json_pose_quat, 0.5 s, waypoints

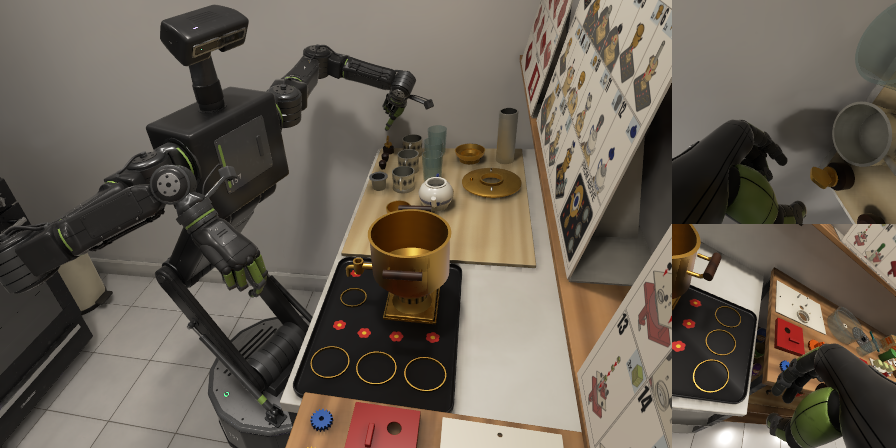R 386 -300 257, -1 0 -100, 100 1 -1, 18, tips 15 30 124, 23 63 126, 6 63 125, -10 40 66, -21 39 60. L 99 667 129, -46 -14 -88, 27 -96 1, 28, tips 15 -17 124, 15 -77 125, 6 -43 74, -10 -40 66, -21 -39 60. Base. Camera 966 -705 827, -54 63 -56, 80 59 -12
{"right": {"position": [0.386, -0.300, 0.257], "rotation": [0.003, -0.704, -0.710, 0.002], "gripper": 0.018, "thumb": [0.015, 0.030, 0.124], "index": [0.023, 0.063, 0.126], "middle": [0.006, 0.063, 0.125], "ring": [-0.010, 0.040, 0.066], "little": [-0.021, 0.039, 0.060]}, "left": {"position": [0.099, 0.667, 0.129], "rotation": [0.038, 0.960, 0.134, -0.245], "gripper": 0.028, "thumb": [0.015, -0.017, 0.124], "index": [0.015, -0.077, 0.125], "middle": [0.006, -0.043, 0.074], "ring": [-0.010, -0.040, 0.066], "little": [-0.021, -0.039, 0.060]}, "base": [0.000, 0.000, 0.000]}

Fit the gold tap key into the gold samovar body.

{"right": {"rotation": [0.003, -0.704, -0.710, 0.003]}, "left": {"position": [0.087, 0.676, 0.127], "rotation": [0.043, 0.953, 0.155, -0.259], "thumb": [0.015, -0.018, 0.125], "middle": [0.006, -0.044, 0.075], "ring": [-0.011, -0.040, 0.066]}}
